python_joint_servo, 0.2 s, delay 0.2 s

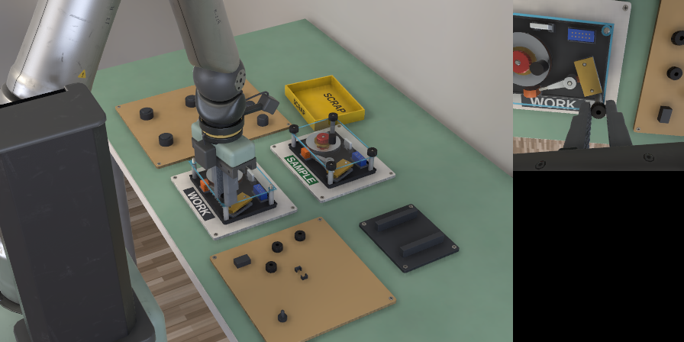R joints 86 22 15 140 -18 19 -156, 137 -309 866, 0 0 -100, -98 -18 0, 17. Torso joints 528. Base. Camera -770 95 1657, 71 -36 -60, -46 -89 -2
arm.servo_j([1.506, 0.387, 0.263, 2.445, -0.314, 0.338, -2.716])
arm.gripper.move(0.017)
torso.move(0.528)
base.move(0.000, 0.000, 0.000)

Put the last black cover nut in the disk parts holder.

arm.servo_j([1.453, 0.342, 0.176, 2.435, -0.169, 0.377, -2.419])
arm.gripper.move(0.010)
